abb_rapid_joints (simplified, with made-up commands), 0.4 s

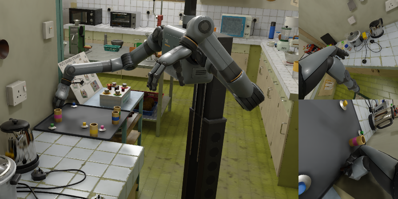R joints 22 45 -11 64 67 -60 -87, 608 -491 46, 27 -35 -90, 38 89 -23, 4, tips 17 36 122, 24 54 124, 6 59 125, -13 41 64. L joints -14 63 55 131 81 -102 16, 381 471 458, 0 0 -100, -100 0 0, 96, tips 17 13 122, 29 -106 123, 6 -107 125, -18 -107 121. Torso joints 800. Base. Camera 879 1476 791, -38 -87 -33, -92 38 5
T_ROB_R: MoveAbsJ [22.1,45.3,-11.3,64.1,67.3,-60.5,-87.4], v10, fine, tool0;
T_ROB_R: g_MoveTo 3.8;
T_ROB_R: Set_thumb [16.8,35.9,122.3];
T_ROB_R: Set_index [24.1,53.6,123.6];
T_ROB_R: Set_middle [5.6,58.6,124.6];
T_ROB_R: Set_ring [-13.2,40.6,64.0];
T_ROB_L: MoveAbsJ [-13.6,63.3,55.4,130.8,81.2,-101.7,15.8], v10, fine, tool0;
T_ROB_L: g_MoveTo 96.0;
T_ROB_L: Set_thumb [16.9,12.6,122.0];
T_ROB_L: Set_index [29.1,-106.0,123.5];
T_ROB_L: Set_middle [5.6,-106.9,124.6];
T_ROB_L: Set_ring [-18.0,-107.0,121.0];
Set_torso [799.7];
Set_base [0.0,0.0,0.0];

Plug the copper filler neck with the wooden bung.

T_ROB_R: MoveAbsJ [11.8,49.4,-6.6,79.0,63.1,-60.7,-72.8], v150, fine, tool0;
T_ROB_R: g_MoveTo 0.0;
T_ROB_R: Set_thumb [20.7,65.3,108.3];
T_ROB_R: Set_index [23.3,39.8,117.5];
T_ROB_R: Set_middle [5.6,40.6,115.1];
T_ROB_R: Set_ring [-13.2,40.7,60.4];
T_ROB_L: MoveAbsJ [-13.6,63.2,55.6,131.0,81.3,-101.9,15.8], v10, fine, tool0;
